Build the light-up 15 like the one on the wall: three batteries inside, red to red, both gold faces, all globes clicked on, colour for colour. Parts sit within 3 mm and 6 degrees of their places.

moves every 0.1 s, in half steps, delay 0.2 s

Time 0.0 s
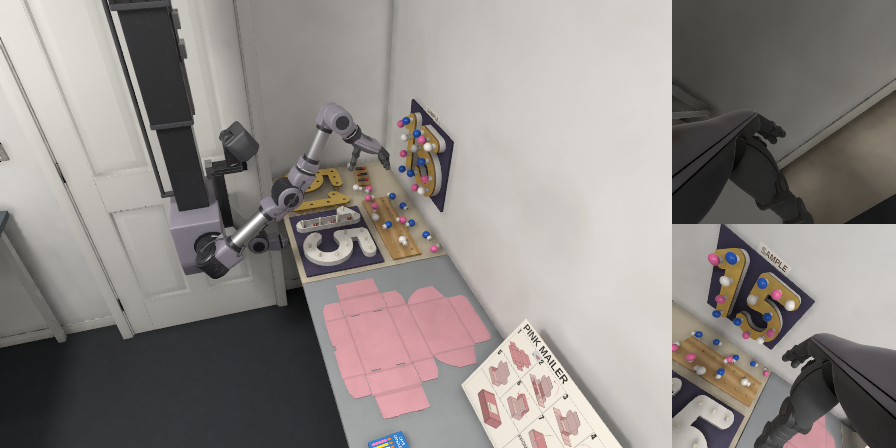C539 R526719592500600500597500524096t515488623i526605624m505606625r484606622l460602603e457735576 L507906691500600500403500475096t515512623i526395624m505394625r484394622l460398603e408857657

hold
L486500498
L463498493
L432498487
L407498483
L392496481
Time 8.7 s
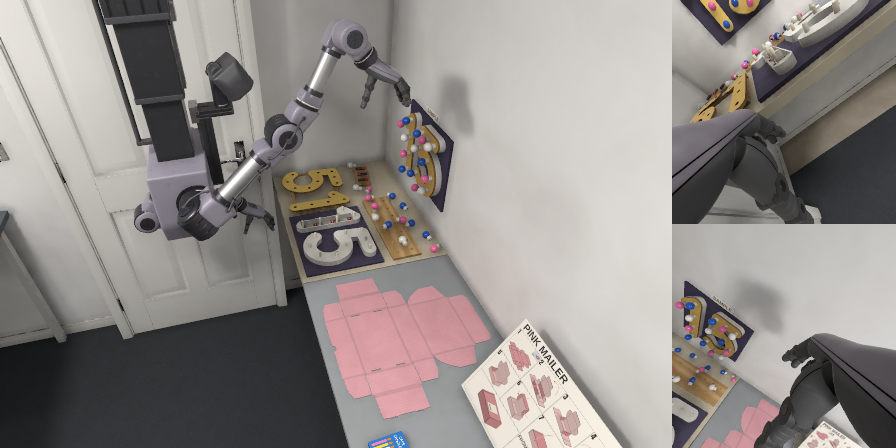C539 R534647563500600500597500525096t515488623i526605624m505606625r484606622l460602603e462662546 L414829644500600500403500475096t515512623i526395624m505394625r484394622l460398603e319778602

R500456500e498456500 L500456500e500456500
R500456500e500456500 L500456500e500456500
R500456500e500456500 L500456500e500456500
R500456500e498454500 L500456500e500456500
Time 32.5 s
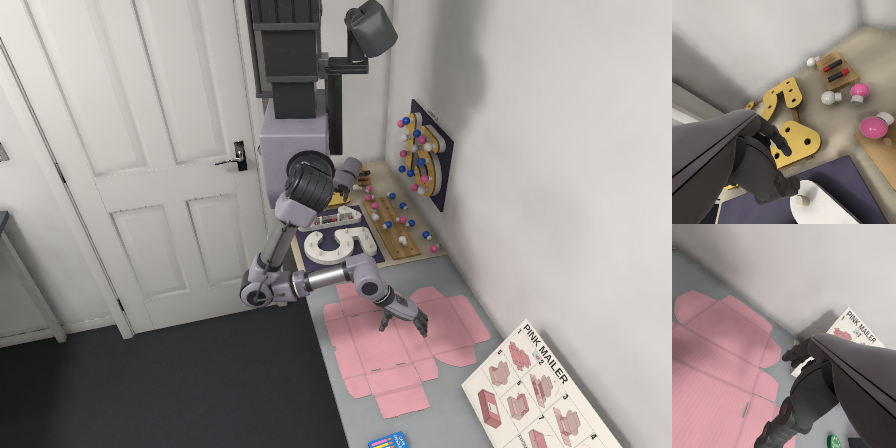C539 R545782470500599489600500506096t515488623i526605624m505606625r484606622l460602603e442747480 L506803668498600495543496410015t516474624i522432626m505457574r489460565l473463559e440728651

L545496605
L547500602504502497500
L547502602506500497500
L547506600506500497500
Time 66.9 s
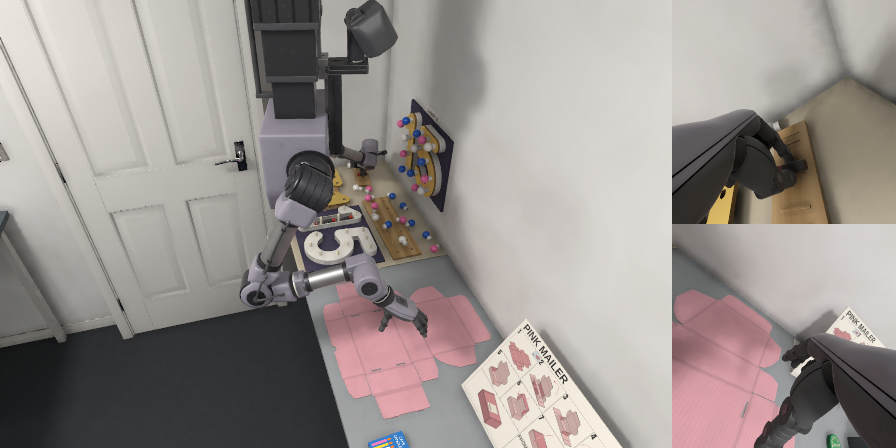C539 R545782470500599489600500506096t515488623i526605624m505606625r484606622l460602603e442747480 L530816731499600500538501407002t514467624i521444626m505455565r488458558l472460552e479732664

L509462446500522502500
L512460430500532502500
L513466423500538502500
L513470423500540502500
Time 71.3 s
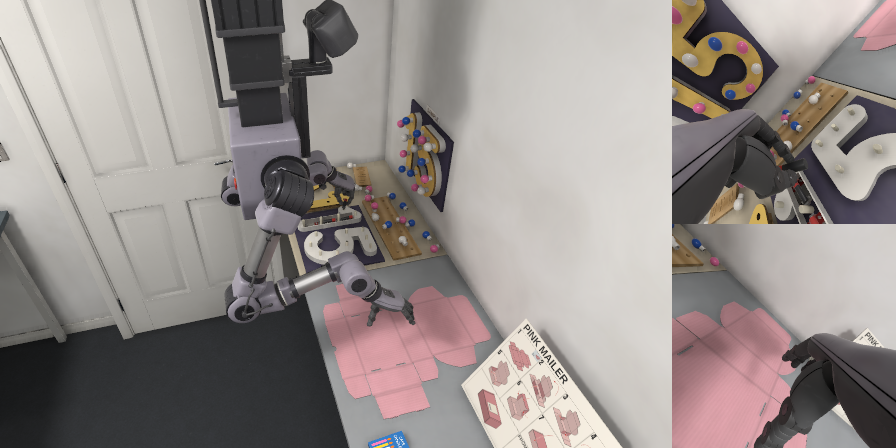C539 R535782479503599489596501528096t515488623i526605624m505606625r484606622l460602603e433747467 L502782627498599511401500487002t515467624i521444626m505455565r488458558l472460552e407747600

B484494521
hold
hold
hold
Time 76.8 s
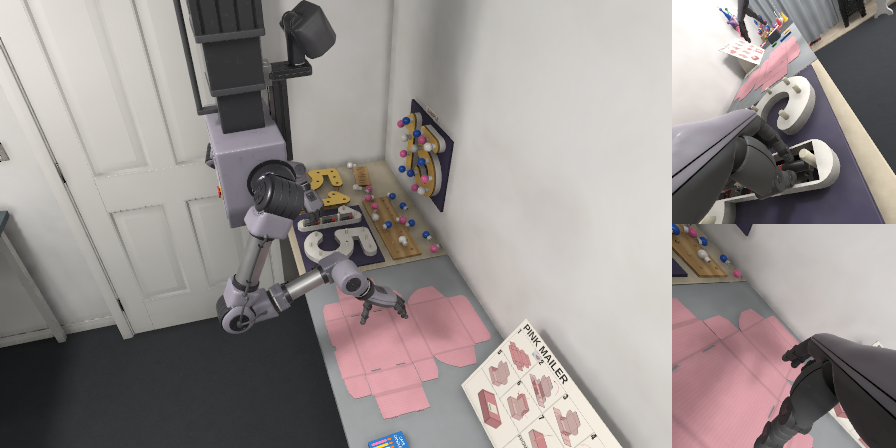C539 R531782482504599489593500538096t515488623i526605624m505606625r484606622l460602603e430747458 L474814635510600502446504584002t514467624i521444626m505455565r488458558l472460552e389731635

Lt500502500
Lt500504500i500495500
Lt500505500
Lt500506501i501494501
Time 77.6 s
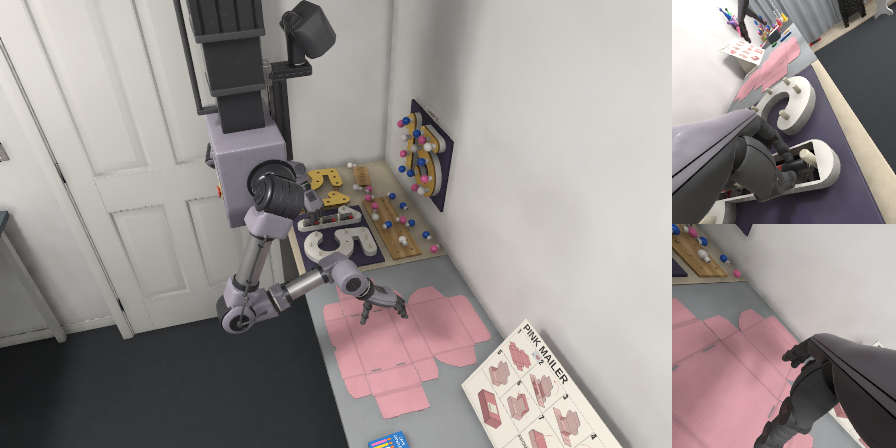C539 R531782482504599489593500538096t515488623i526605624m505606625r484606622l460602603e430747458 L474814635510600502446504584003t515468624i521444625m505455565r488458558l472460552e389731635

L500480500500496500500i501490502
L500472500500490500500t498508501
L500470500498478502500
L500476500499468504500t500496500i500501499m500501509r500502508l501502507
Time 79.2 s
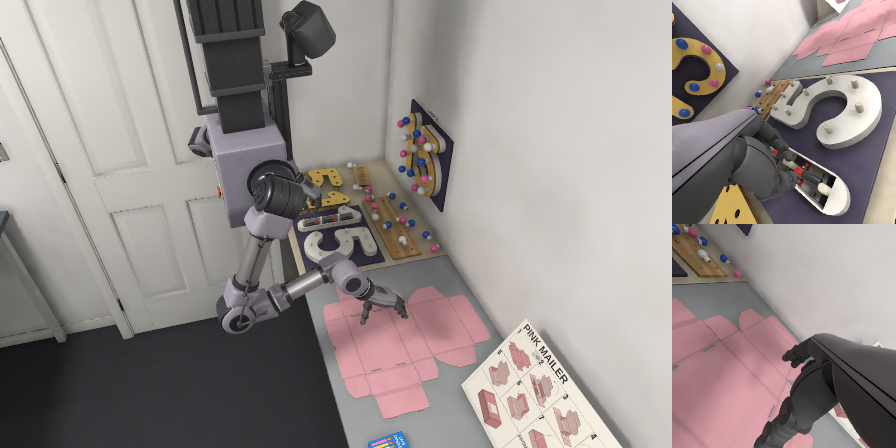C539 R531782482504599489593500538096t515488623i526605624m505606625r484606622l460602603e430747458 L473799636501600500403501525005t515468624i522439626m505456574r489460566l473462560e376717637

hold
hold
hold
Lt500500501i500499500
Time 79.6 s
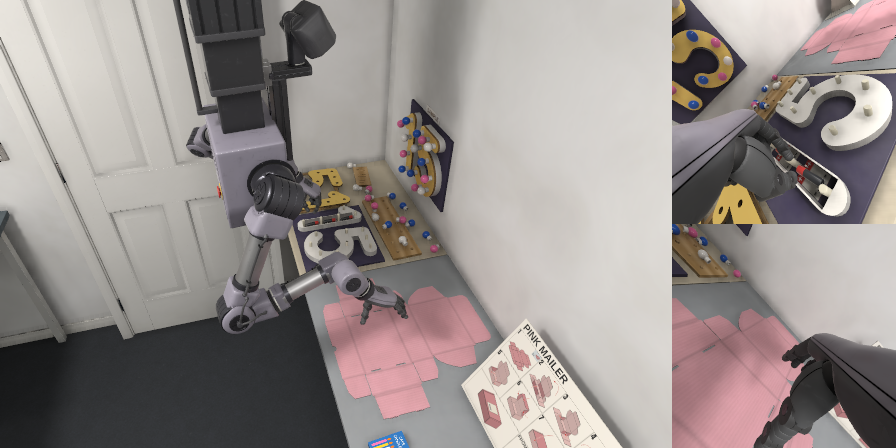C539 R531782482504599489593500538096t515488623i526605624m505606625r484606622l460602603e430747458 L473798637500600500402500520005t515468624i522439626m505456574r489460566l473462560e375717636

Lt514496501i501491501m500500505r500500501
Lt538478492i504458498m500491530r500501515l500501506
Lt548460476i506438487m500449550r499475547l499492528
Lt535447461i507434473m500405531r494423547l492456543
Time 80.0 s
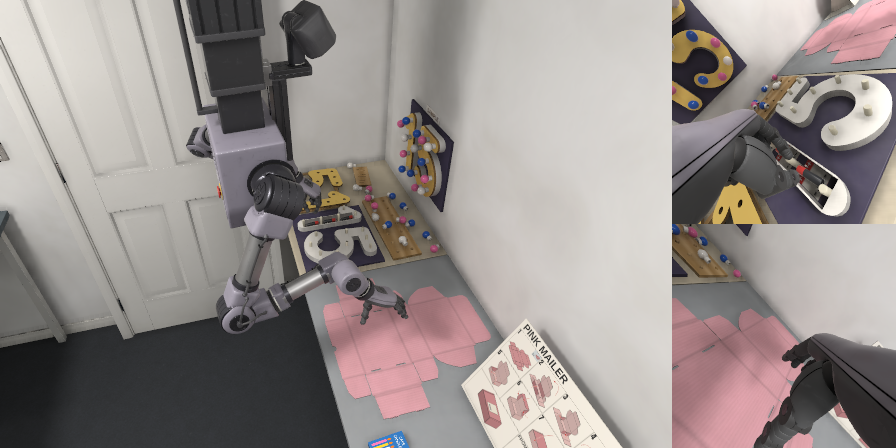C539 R531782482504599489593500538096t515488623i526605624m505606625r484606622l460602603e430747458 L473799637500600500402500520007t532464624i523426627m505456584r489461570l473463561e375718636

Lt504446457i504461478m500405500r492402519l484420522
Li502483487r493423488l485429500
Lt490485489i501494494
Lt495499501i499507507m500499499r499490491l498490492
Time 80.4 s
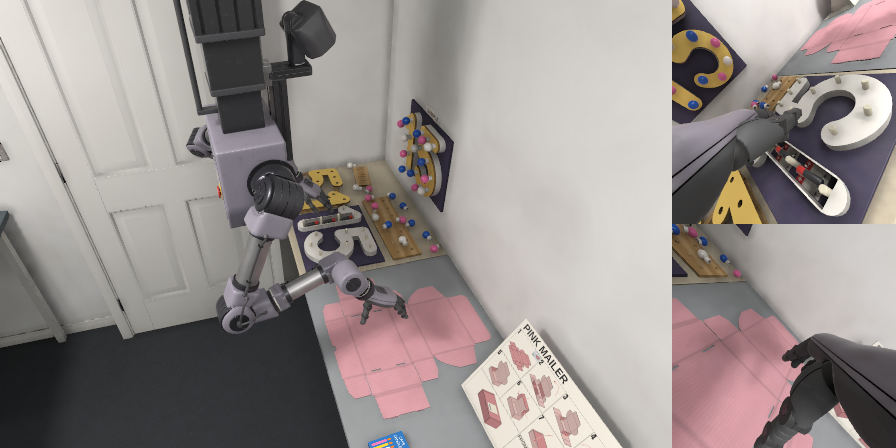C539 R531782482504599489593500538096t515488623i526605624m505606625r484606622l460602603e430747458 L473799637500600500402500520027t563401577i530363603m505355611r481369610l459392598e375718636

Lt497514509i496536523m500542518r502517510l500502502
Lt490527512i493570527m500589503r507570514l507534514
Lt478540508i492580514m500595466r508596481l515571498
Lt468545500m500560453r506575454l514571467
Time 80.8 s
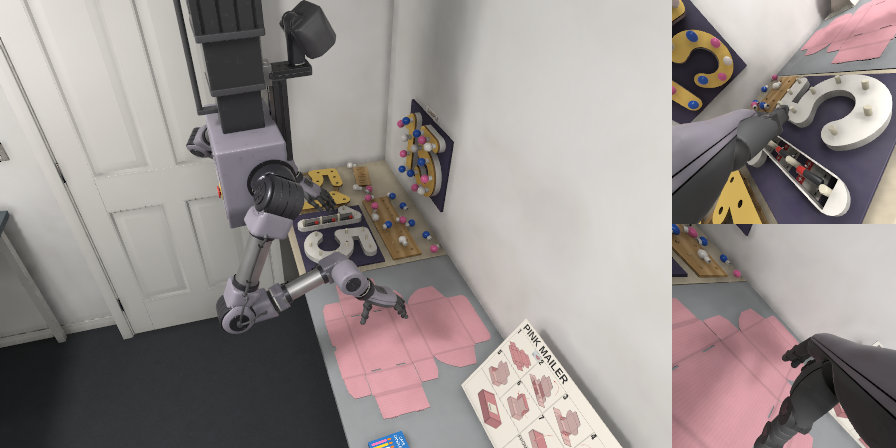C539 R531782482504599489593500538096t515488623i526605624m505606625r484606622l460602603e430747458 L473799637500600500402500520000t555409584i526395624m505397625r483385616l459392597e375718636

Lt475531494r502532452l508543459
Li499509497
Li500505498m500501494r500500492
L500504500t498502499l500500495
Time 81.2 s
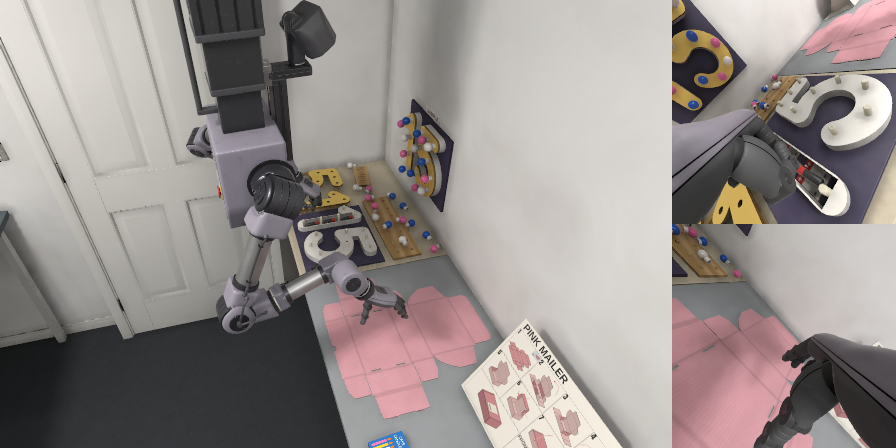C539 R531782482504599489593500538096t515488623i526605624m505606625r484606622l460602603e430747458 L473799637500600500402500520000t525453583i521451625m505456579r489460569l473463564e375717636

L500520502t497503499i500500501m500500497
L500536502498498500500
L502546500i500499501
L500548500
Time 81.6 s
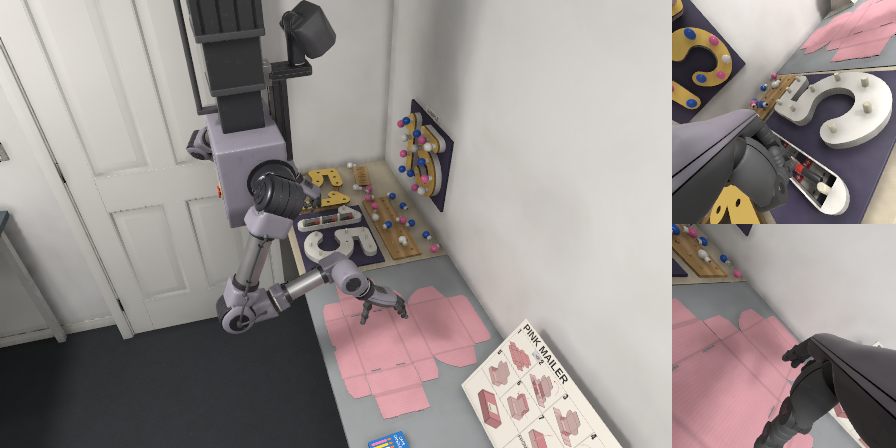C539 R531782482504599489593500538096t515488623i526605624m505606625r484606622l460602603e430747458 L473801637500600500402500520000t522455581i520453625m505457575r489460566l473463560e375719635

L500544498
L500534500
L500528500
L500526502
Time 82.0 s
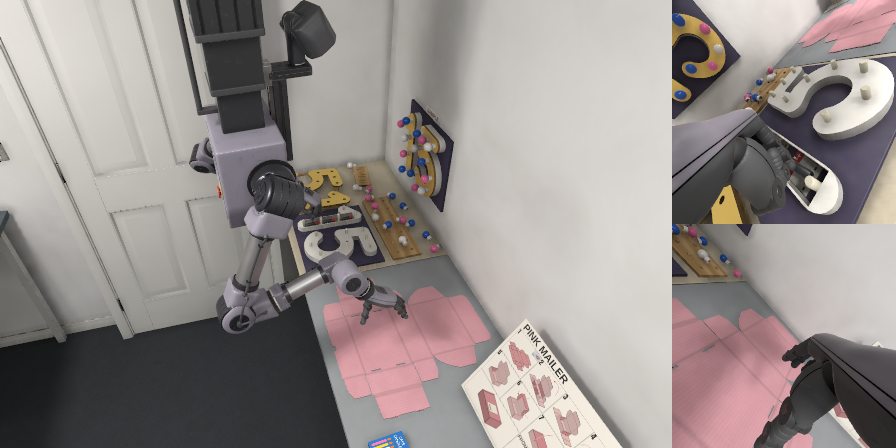C539 R531782482504599489593500538096t515488623i526605624m505606625r484606622l460602603e430747458 L473811637500600499402501519000t521456581i520453624m505457575r489460566l473463559e378730625

L496526501
L494524501i500494502
L490524501i501491504
Li501489505
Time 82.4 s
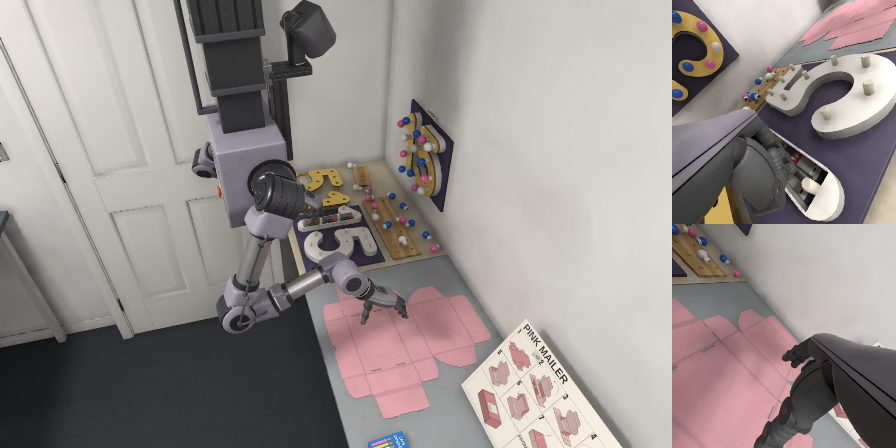C539 R531782482504599489593500538096t515488623i526605624m505606625r484606622l460602603e430747458 L475813637501600499402502519000t521456581i520461621m505457575r489460566l473463559e379732623

Li501487506
hold
Li501488505
L490516497i501486505
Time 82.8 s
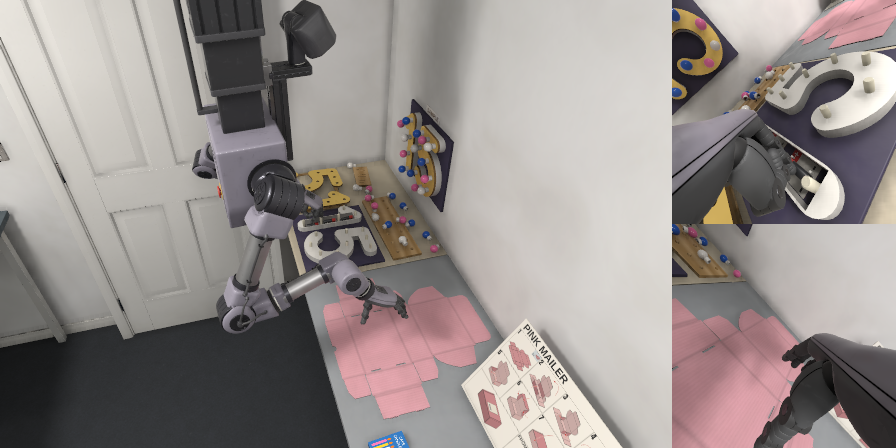C539 R531782482504599489593500538096t515488623i526605624m505606625r484606622l460602603e430747458 L474814637501600499402501519000t521457581i520460621m505457575r489460566l473463559e380732623

L494498499i501485505
L500474498
L510454499i501488503
L513444504i500498501
L528456510i500502499
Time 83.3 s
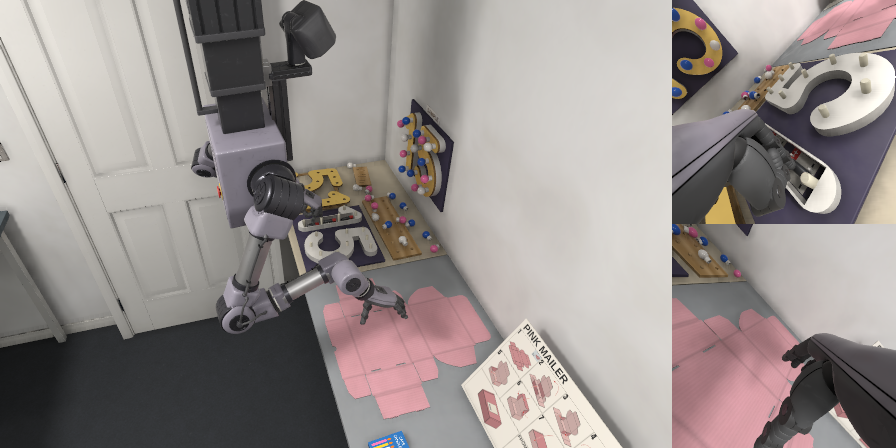C539 R530782482504599489593500538096t515488623i526605624m505606625r484606622l460602603e430747458 L474810637500600499402500519000t521456581i521450625m505457575r489460566l473463559e378729626

L552470513i500504499
L573490516
L573510518
L552528513
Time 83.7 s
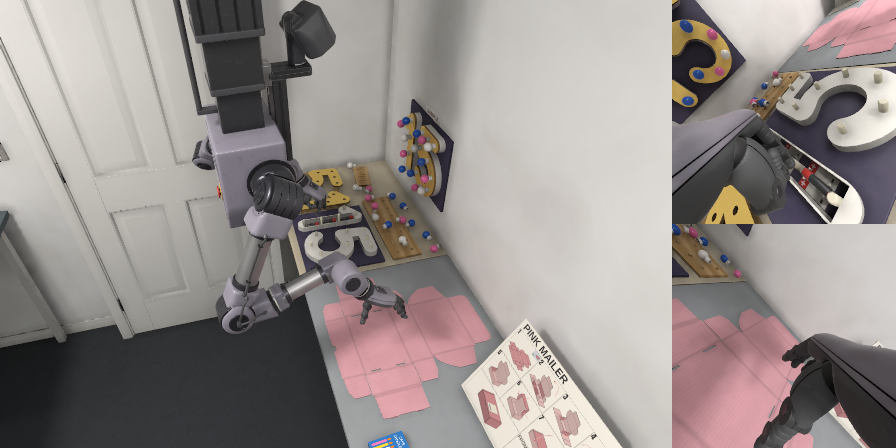C539 R530782482504599489593500538096t515488623i526605624m505606625r484606622l460602603e430747458 L482802639500600500402500519000t521456581i520452625m505457575r489460566l473463559e384732629

L527540506
L508540501
L500534500
L500530500
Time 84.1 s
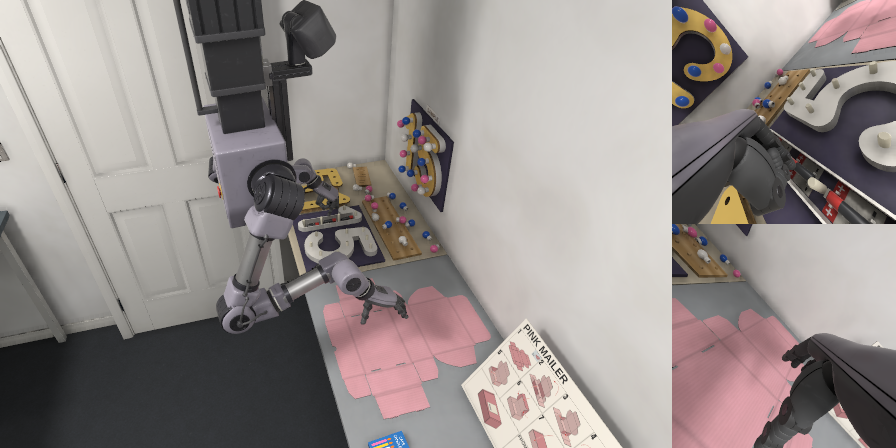C539 R531782482504599489593500538096t515488623i526605624m505606625r484606622l460602603e430747458 L491808641500600499402500519000t521456581i520453625m505457575r489460566l473463559e394742623

L500528500
L496528501
L494524499
L490522499
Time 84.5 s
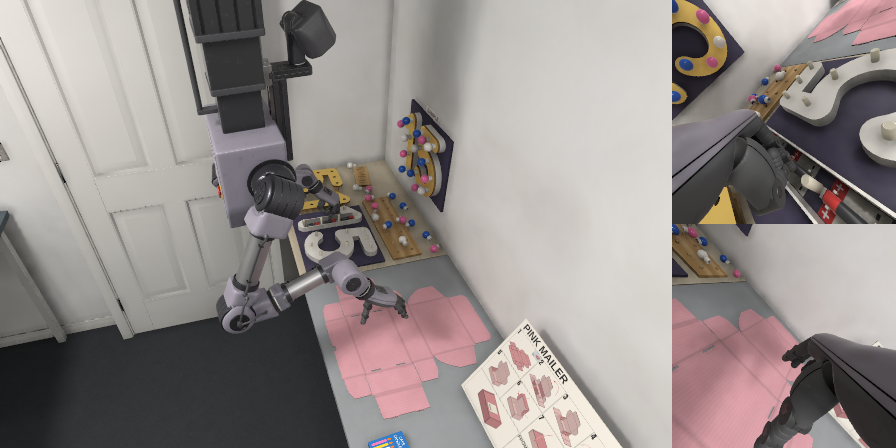C539 R531782482504599489593500538096t515488623i526605624m505606625r484606622l460602603e430747458 L492813641501600499402501519000t521456581i520457623m505457575r489460566l473463559e395744620

Li501492503
L488520500i501491503
Li501490504
L488518500i501489504
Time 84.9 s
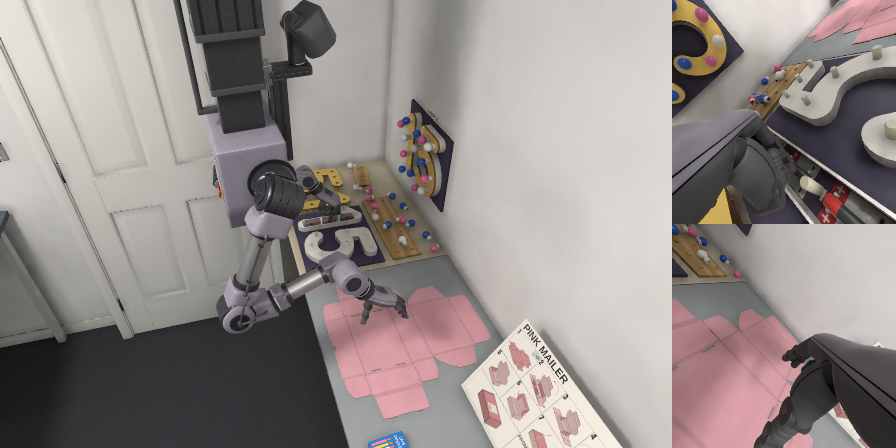C539 R531782482504599489593500538096t515488623i526605624m505606625r484606622l460602603e430747458 L493813641501600499402501519000t521456581i520459622m505457575r489460566l473463559e396744620

L492500501i501488505
L500476500
L508454499i501490503
L512444502i500501500
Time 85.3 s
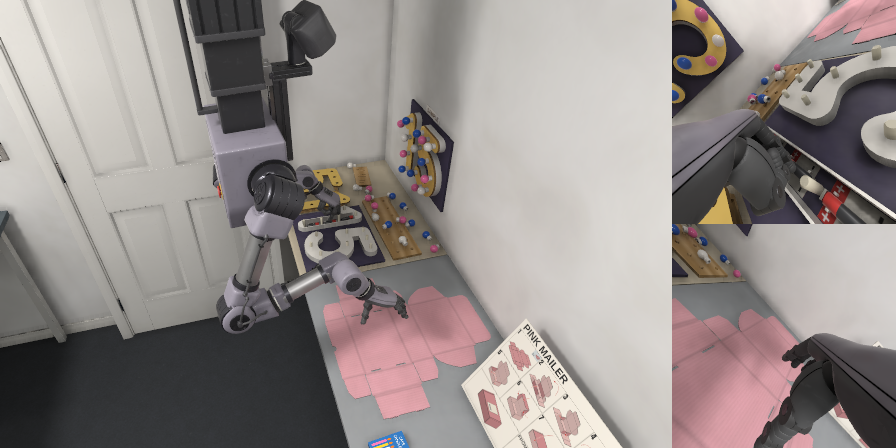C539 R530782482504599489593500538096t515488623i526605624m505606625r484606622l460602603e430747458 L492813641500600499402500519000t521456581i520452625m505457575r489460566l473463559e395743621

L528454510i500505499
L553470517i500504499
L574490520i500504499
L575508520
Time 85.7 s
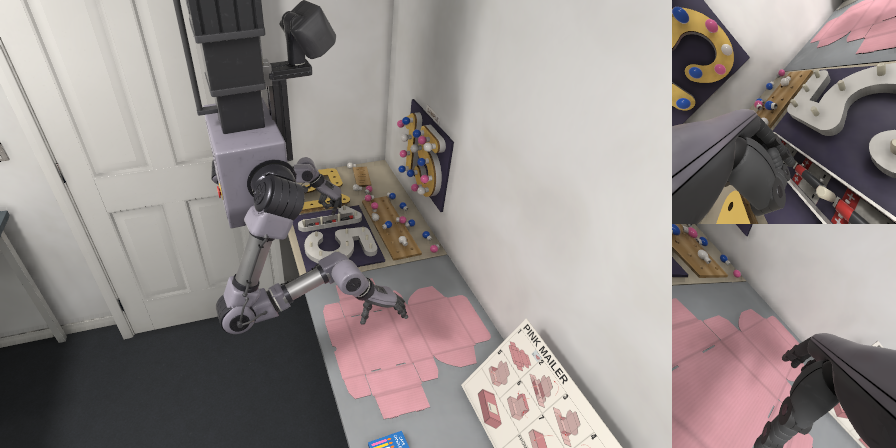C539 R530782482504599489593500538096t515488623i526605624m505606625r484606622l460602603e430747458 L496803642500600500402500519000t521456581i521450625m505457575r489460566l473463559e399743625

L552528513
L525540507
L504542501
L500536500
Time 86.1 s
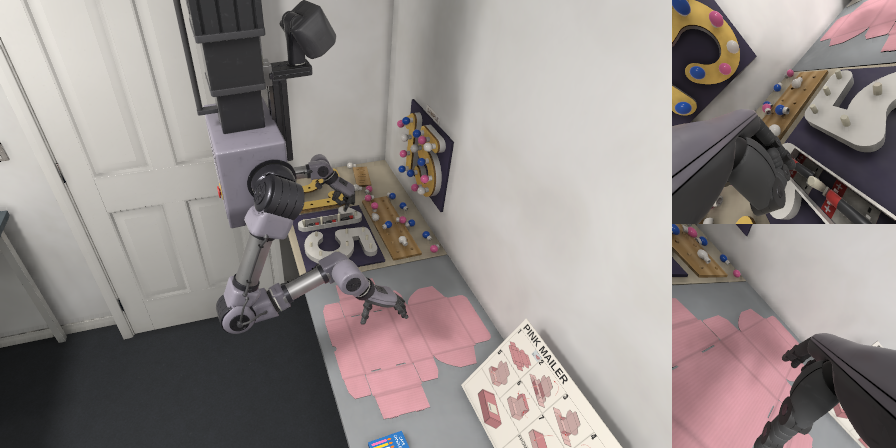C539 R531782482504599489593500538096t515488623i526605624m505606625r484606622l460602603e430747458 L509805645500600499402500519000t521456581i520453625m505457575r489460566l473463559e411748622

L500530500
L500526500
L496526499
L494526499
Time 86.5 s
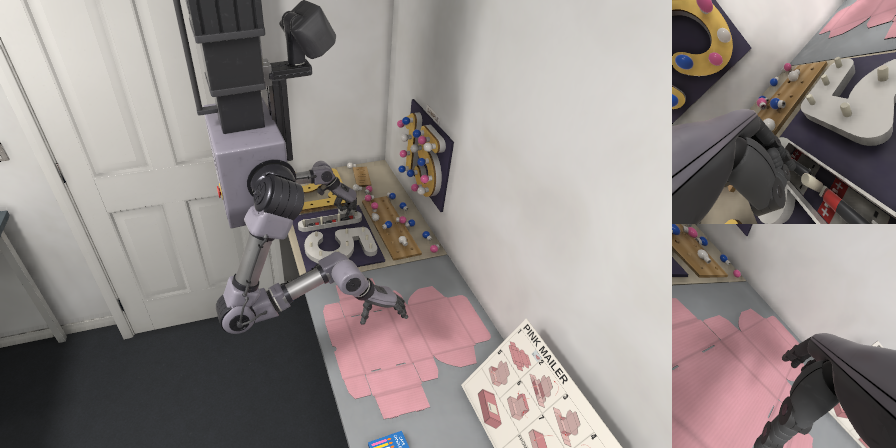C539 R531782482504599489593500538096t515488623i526605624m505606625r484606622l460602603e430747458 L510812646501600500402501519000t521456581i520456623m505457575r489460566l473463559e414751619

L492524499
hold
hold
L486520500i501491504
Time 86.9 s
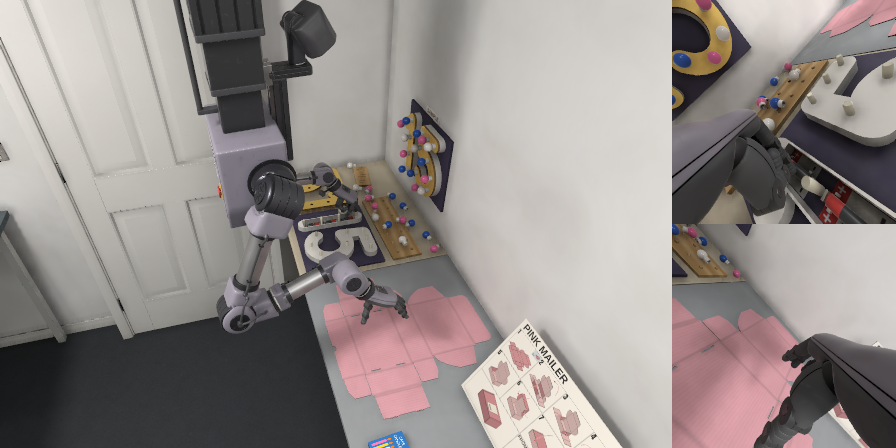C539 R531782482504599489593500538096t515488623i526605624m505606625r484606622l460602603e430747458 L511813646501600499402501519000t521456581i520460621m505457575r489460566l473463559e415751618

L486518500i501490504
L488524500i501489504
L490530499i501488504
L490530499i501486505
Li501484505
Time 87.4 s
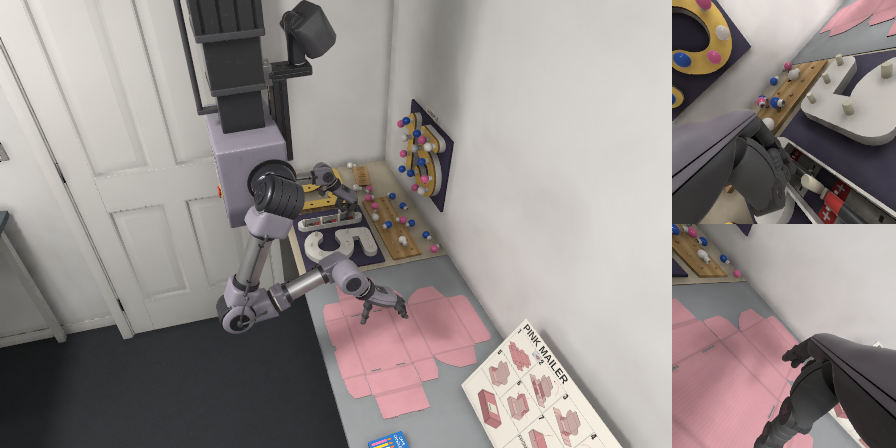C539 R531782482504599489593500538096t515488623i526605624m505606625r484606622l460602603e430747458 L511813646501600499402501519000t521457581i520458622m505457575r489460566l473463559e415751618

hold
Li501483506
L490524499i502482506
L494506499
L498486502500500500500i502481506
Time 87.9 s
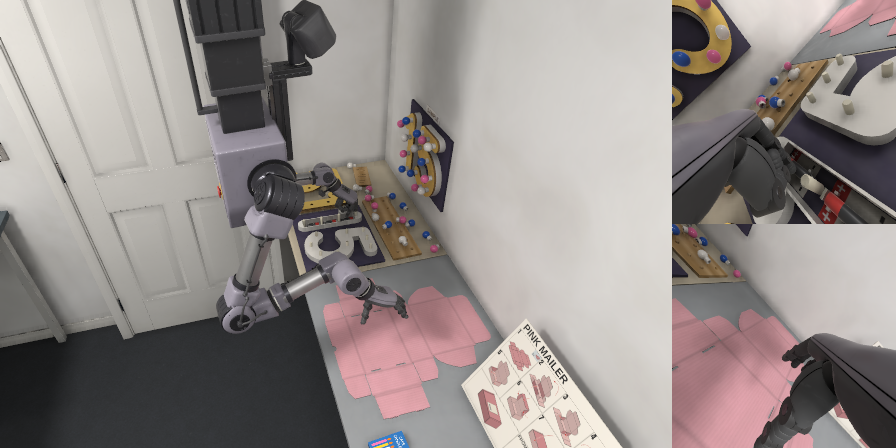C539 R531782482504599489593500538096t515488623i526605624m505606625r484606622l460602603e430747458 L511813646501600499402501519000t521457581i520459622m505457575r489460566l473463559e415751618

L499466506500502498500i502482505
L497452510500508500500i500497501
L483444525502520502500i499507498
L474442534502530502500i499509497
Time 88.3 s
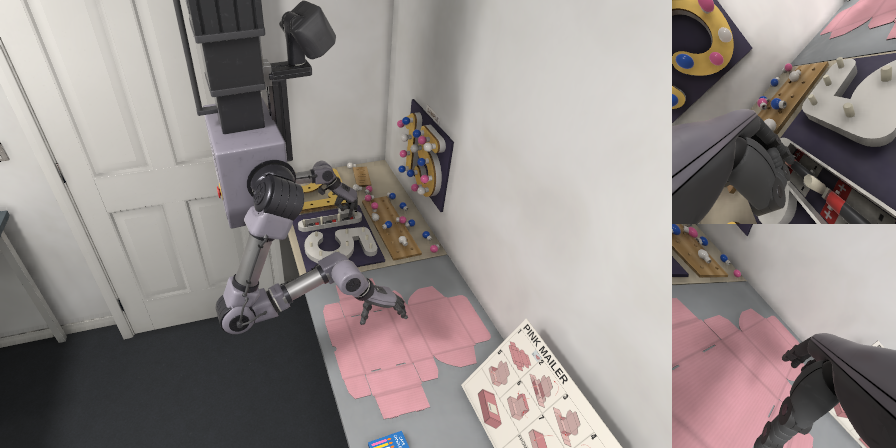C539 R531782482504599489593500538096t515488623i526605624m505606625r484606622l460602603e430747458 L511809646501600499402501520000t521456581i521442628m505457575r489460566l473463559e414749622

L469446541502534502500
L471452536502536502500i500504499
L470456532500536502500i500504499
L472460530500536502500i500503499
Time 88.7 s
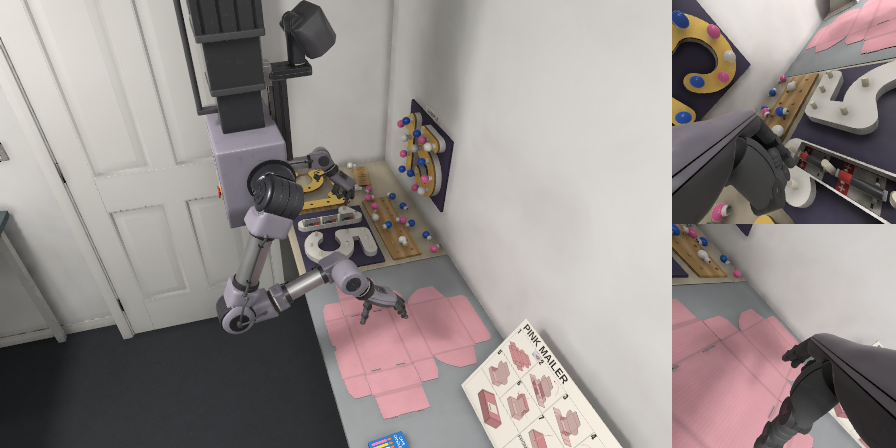C539 R531782482504599490593500538096t515488623i526605624m505606625r484606622l460602603e430747458 L506799652500600500407500537000t521456581i521451625m505457575r489460566l473463559e410741634

L470462529498536502500i500501500
L471462526498538500500
L469462525498536498500
L469462523498534498500
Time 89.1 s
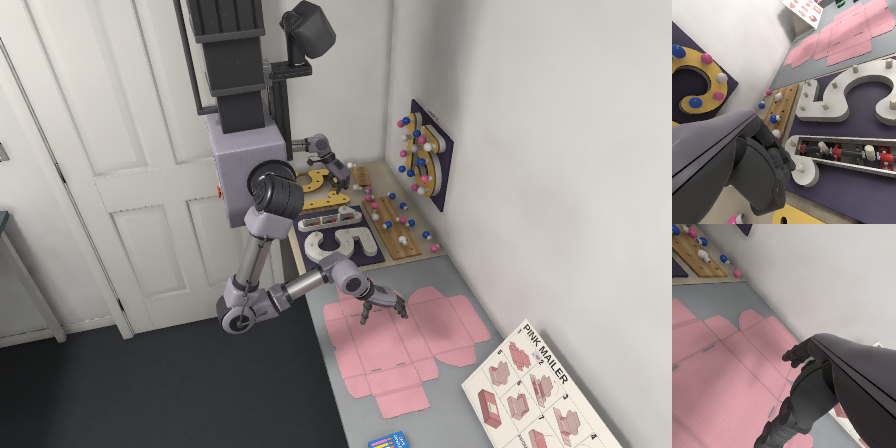C539 R531782482504599489593500538096t515488623i526605624m505606625r484606622l460602603e430747458 L500790659499600502420498560000t521456581i520455624m505457575r489460566l473463559e408729648

L472466518496528501500
L480474513496522501500
L489486506498512500500
hold
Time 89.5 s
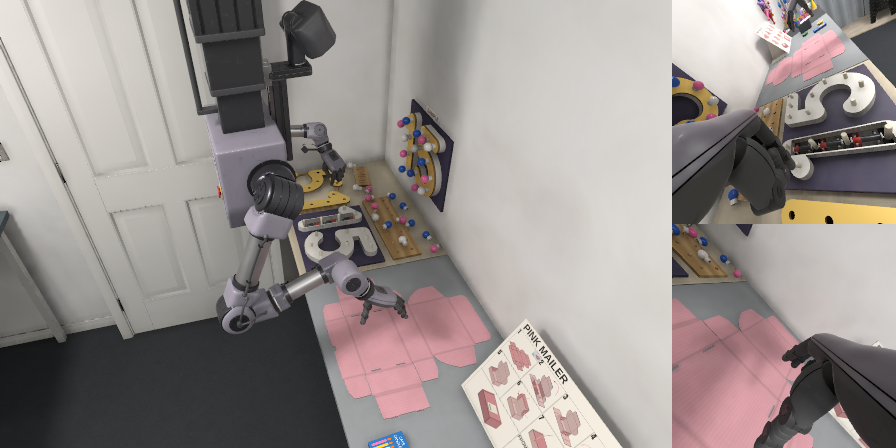C539 R530782482504599490593500538096t515488623i526605624m505606625r484606622l460602603e430747458 L494783663500600500436500577000t521456581i520453624m505457575r489460566l473463559e407717658

hold
hold
hold
hold
Lt500499502i500497501
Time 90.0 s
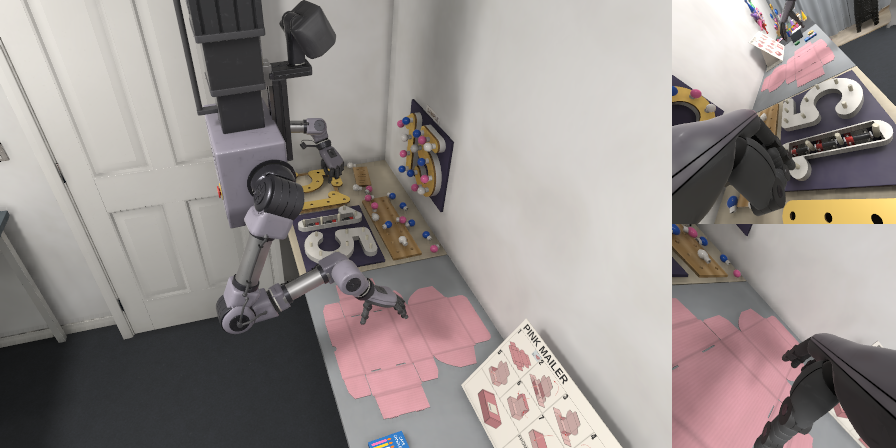C539 R531782482504599489593500538096t515488623i526605624m505606625r484606622l460602603e430747458 L493781664500600499440500580000t521456581i520453624m505457575r489460566l473463559e407714659

Lt499502517i501484504m500499511
Lt497519538i503463505m500489532
Lt495542541i504453501m500460547
Lt496552525i504458496m500441538
Lt497539506m500449518
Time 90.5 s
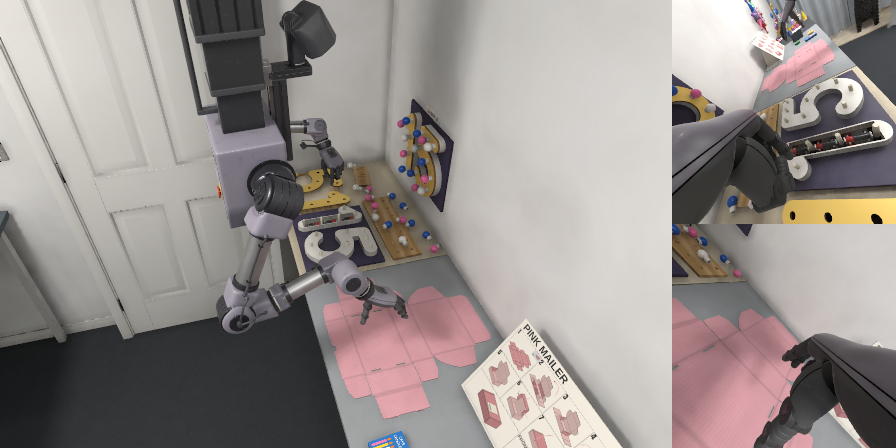C539 R531782482504599489593500538096t515488623i526605624m505606625r484606622l460602603e430747458 L493781664500600499440500580024t518472617i523419629m505446608r489460566l473463559e407714659

Lt499518498i501489497m500475503
Lt500507498m500490499
hold
hold
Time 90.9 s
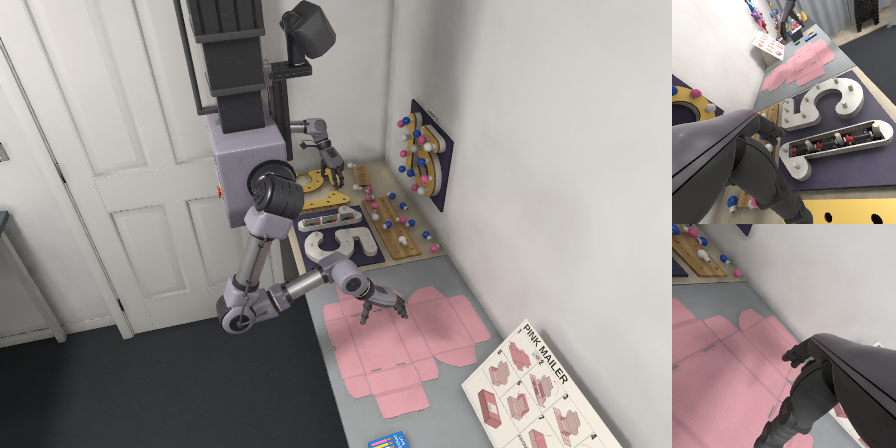C539 R531782482504599489593500538096t515488623i526605624m505606625r484606622l460602603e430747458 L493781664500600499440500580096t515510624i526395625m505397626r489460566l473463559e407714659

L490518512500510500500t500493501i500503501m500504500
L477540523500520500500t500489501i499507501m500508500
L470560530500528500500t500487501i499510501m500511500
L466570533502536500500t500489500i499510500m500511500
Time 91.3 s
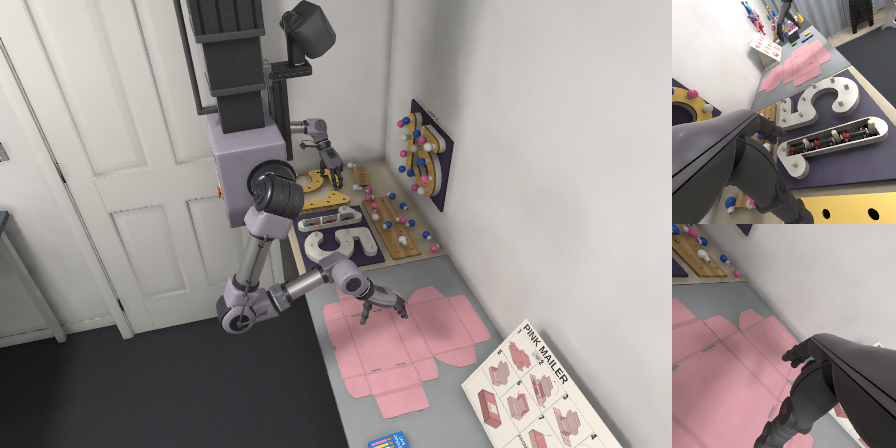C539 R531782482504599489593500538096t515488623i526605624m505606625r484606622l460602603e430747458 L491783666500600499444500583096t515508624i526396625m505396625r489460566l473463559e408715659

L468580531502540500500t500495500i499510500m500511500
L473584526500538500500t500495500i500504500m500505500
L482574517500528500500i500504500m500505500
L491554509502518502500t500495500i500499500m500501500
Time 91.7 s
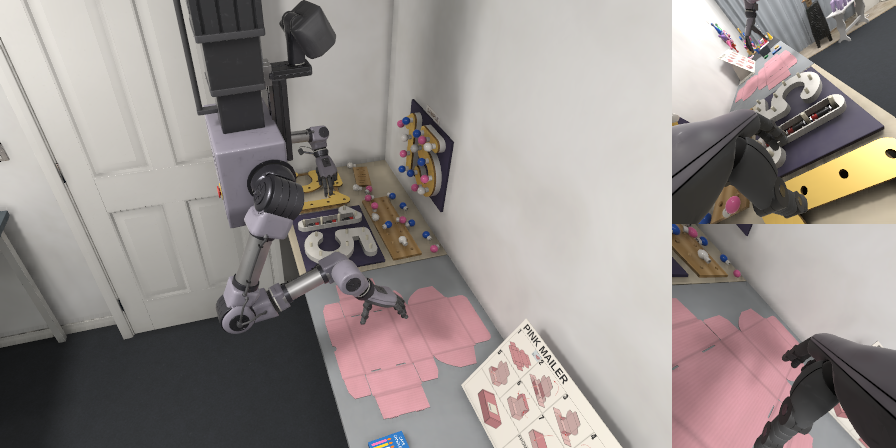C539 R531782482504599489593500538096t515488623i526605624m505606625r484606622l460602603e430747458 L484801673501600499469501595070t515496624i524410626m505411625r489460566l473463559e419730650

L497530505t500492500i500502500m500503500r500500498l500500498
Lt499500500m500501500r500500499l500500501
Li500503500l500500501
L500500500500500500500r500500501l500500501
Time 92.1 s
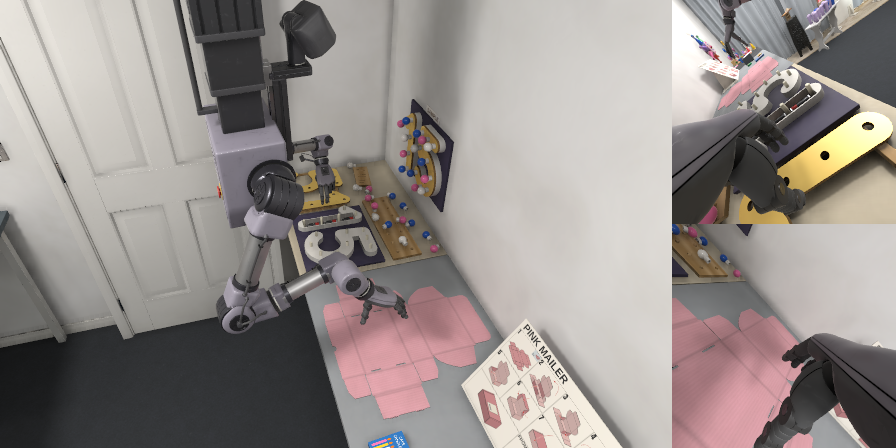C539 R531782482504599489593500538096t515488623i526605624m505606625r484606622l460602603e430747458 L483808674500600500477500597062t516489624i524411626m505413625r489460565l473463558e426734647

L500500500t500502500
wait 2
L500510500
L500522500
L500532498
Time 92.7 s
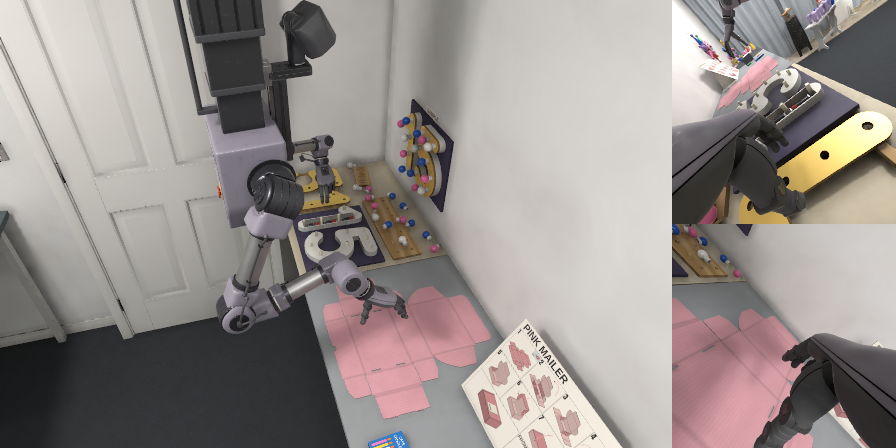C539 R531782482504599489593500538096t515488623i526605624m505606625r484606622l460602603e430747458 L483808674500600500477500597064t515493624i524413626m505413625r489460566l473463560e426734647

L500538498
L500532500
L502522500
L500510500
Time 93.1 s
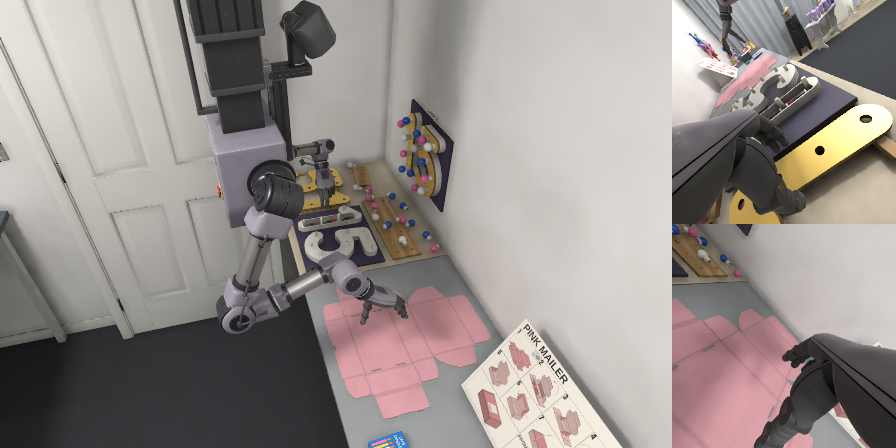C539 R531782482504599489593500538096t515488623i526605624m505606625r484606622l460602603e430747458 L483815674500600499477501597064t515493624i524413626m505413625r489460566l473463560e431736644

hold
hold
Lt500498500m500502500
Lt500495500i500504500m500505500
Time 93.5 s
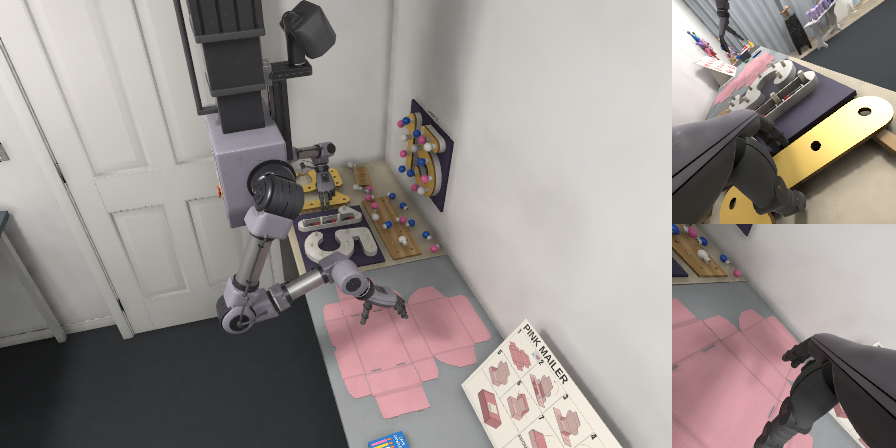C539 R531782482504599489593500538096t515488623i526605624m505606625r484606622l460602603e430747458 L483817674500600500477500597064t515493624i524413626m505413625r489460566l473463560e432737644

L500500502
Lt500495500m500505500
Lt500496500i500504500m500505500
Lt500496500i500504500m500505500
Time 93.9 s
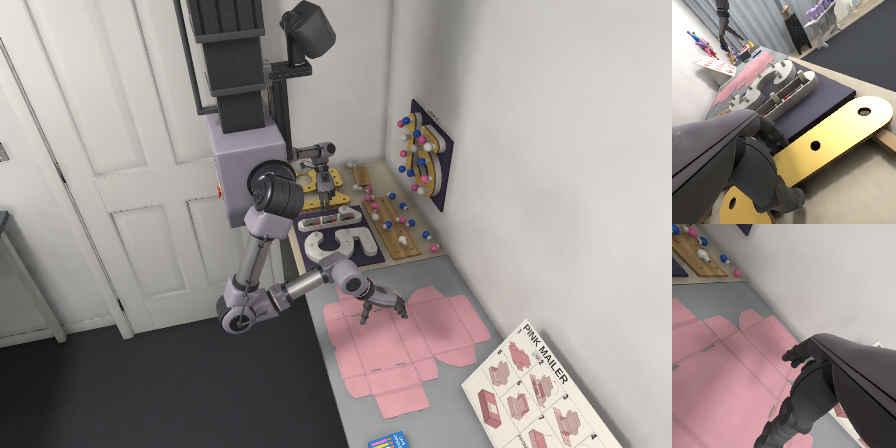C539 R531782482504599489593500538096t515488623i526605624m505606625r484606622l460602603e430747458 L483817674500600500477500597056t515489624i524417626m505417626r489460566l473463560e432737644

Lt500496500i500504500m500505500
Lt500501500i500505500m500501500
Li500505500
Lt500500499i500501500m500501500
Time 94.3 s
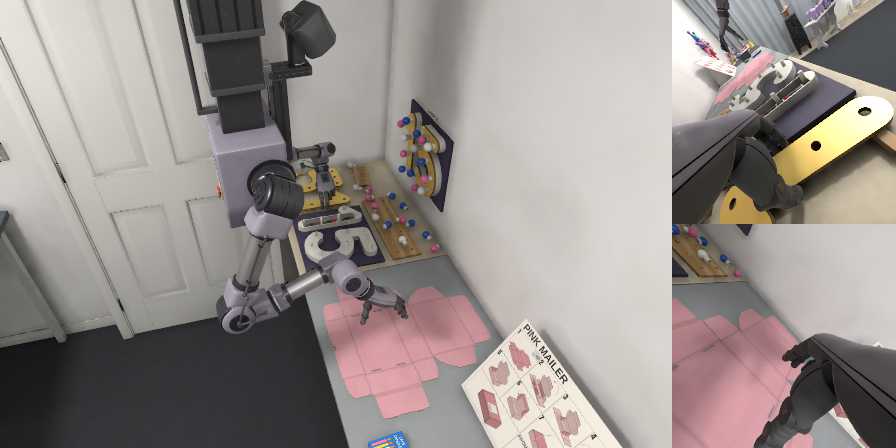C539 R531782482504599489593500538096t515488623i526605624m505606625r484606622l460602603e430747458 L483817674500600500477500597049t515486625i523421626m505422626r489460566l473463560e432737644

Lt501490499i500503499m500505499r500500499l500500499
Lt501481498i500506499m500509498r500500497l500500497
Lt502476496i499510498m500511497
Lt501478496r500500497
Lt501478496i499512498m500513497r500500497l500500498
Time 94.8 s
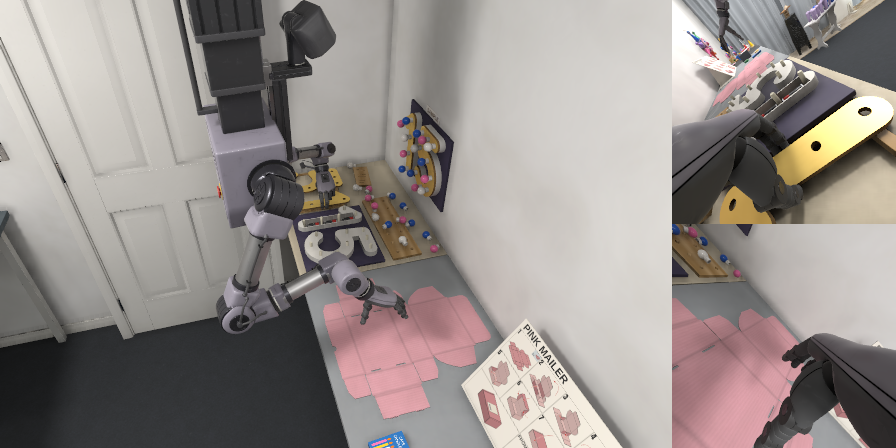C539 R531782482504599489593500538096t515488623i526605624m505606625r484606622l460602603e430747458 L483817674500600500477500597046t515484624i523423625m505423626r489460564l473463557e432737644

Ll500500498
Lt502478496r500500497l500500498
Lr500499497l500500498
hold
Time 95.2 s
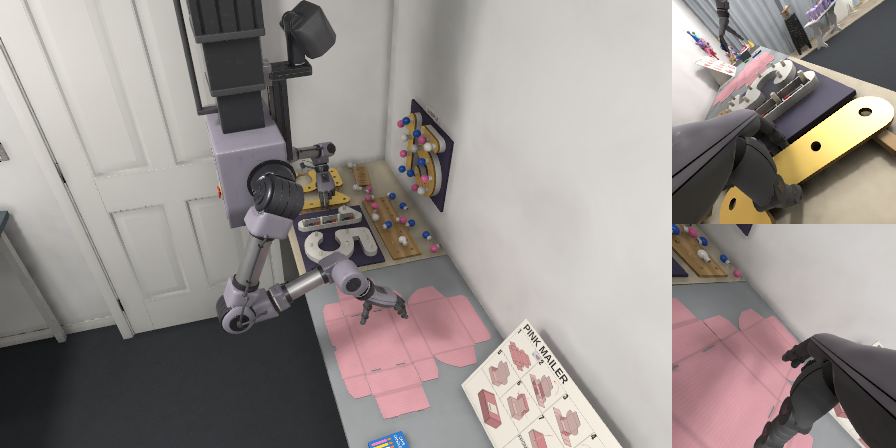C539 R531782482504599489593500538096t515488623i526605624m505606625r484606622l460602603e430747458 L483817674500600500477500597046t514485624i523423625m505423626r489460560l473463555e432737644

Lr500499497l500499498
hold
L500496500
L500478502r500499499l500499499
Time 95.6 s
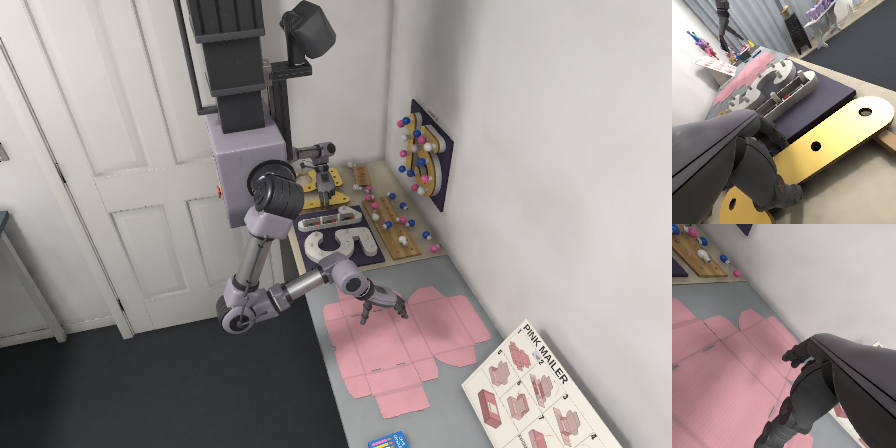C539 R531782482504599489593500538096t515488623i526605624m505606625r484606622l460602603e430747458 L483817674500600500477500597046t515485624i523423625m505423626r488458557l473462553e432737644

L502454500
L509430489
L518420467r500499500l500499499
L528440438500502502500
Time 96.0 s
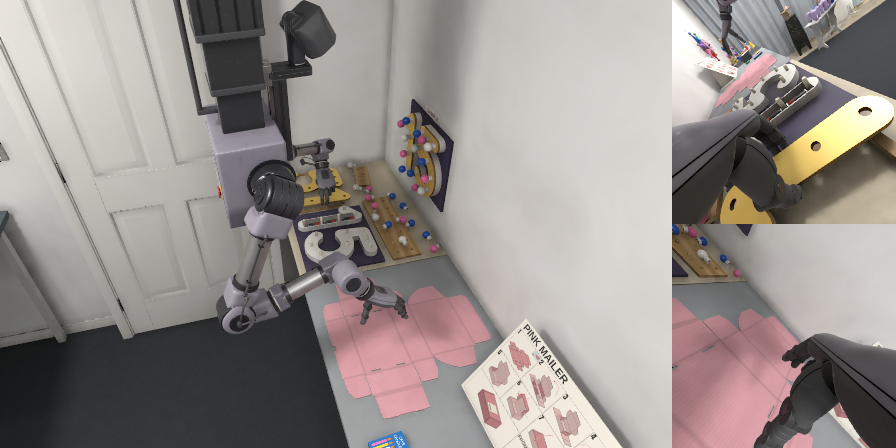C539 R531782482504599489593500538096t515488623i526605624m505606625r484606622l460602603e430747458 L484810674500600500477500597046t515485624i523423625m505423626r488458556l472461552e429736646

L534468414
L537488402
L534492400
L527498407
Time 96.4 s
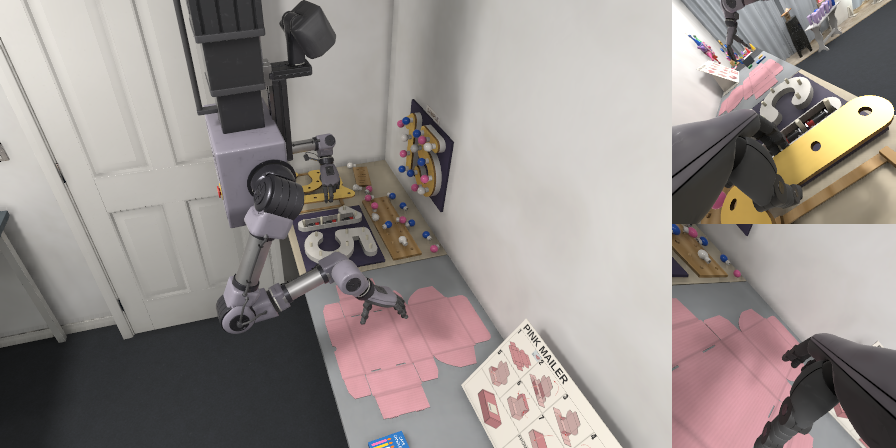C539 R531782482504599489593500538096t515488623i526605624m505606625r484606622l460602603e430747458 L490800657499600501478499598046t515485624i523423625m505423626r488457556l472460551e420736644

L524504414500498498500
L515522445
L505536477
L500530498498500498500
